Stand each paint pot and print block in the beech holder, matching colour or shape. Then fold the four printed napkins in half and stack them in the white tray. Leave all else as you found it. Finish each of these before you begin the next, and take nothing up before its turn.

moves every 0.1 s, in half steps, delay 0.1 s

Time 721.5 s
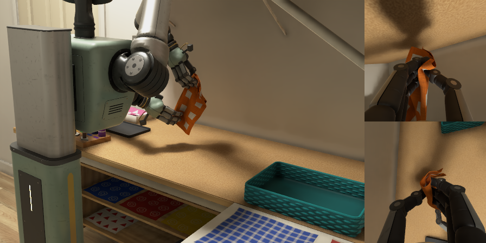C516 R513578657557581486448522418000t500497641i523513647m500512649r477514647e483486599 L498618664581549532475480595000t500506643i523500646m500489650r477498646e389558702

Li500497500m500504498r500497500
Li500497500r500497500
Lt500496497i500497500r500497500
Li500496500r500497500
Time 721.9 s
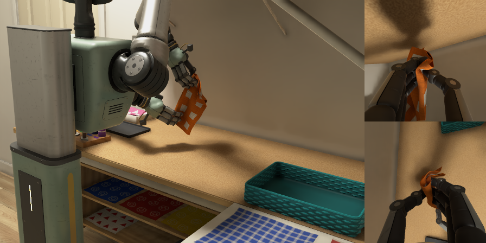C516 R513578657557581486448522418000t500497641i523513647m500512649r477514647e483486599 L498618664581549532475480595000t500503642i523497645m500488650r477494647e389558702

Li500496501m500506498r500497500
Li500495501r500496500
Li500495501r500496500
Li500495500
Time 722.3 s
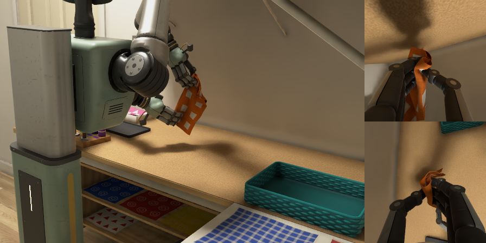C516 R513578657557581486448522418000t500497641i523513647m500512649r477514647e483486599 L498618664581549532475480595000t500503641i523492646m500487650r477490647e389558702

hold
Li500498500
hold
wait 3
R500502498502500502500 L496496503503502506500
